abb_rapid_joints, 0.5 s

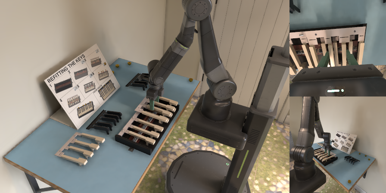R joints -33 31 119 0 31 33, 361 114 72, 0 -1 -100, 0 -100 1, 53. Torso joints 456. Base. Camera -75 1109 1004, 35 -70 -63, -89 -45 1
MoveAbsJ [-32.5,30.7,118.9,-0.3,30.7,32.6], vmax, fine, tool0;
g_MoveTo 52.6;
Set_torso [455.7];
Set_base [0.0,0.0,0.0];

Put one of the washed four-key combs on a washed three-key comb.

MoveAbsJ [-32.7,34.7,119.6,-0.4,26.0,32.8], vmax, fine, tool0;
g_MoveTo 43.0;
Set_base [0.1,0.0,0.0];
